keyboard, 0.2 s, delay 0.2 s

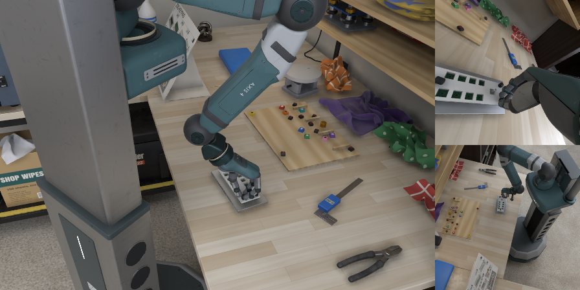R 80 714 754, 0 100 0, 99 0 -10, 2, tips 15 37 124, 24 53 125, 6 55 125. Base. Camera 761, 1 59 81, 100 -2 0

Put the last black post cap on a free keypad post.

> f1 x2
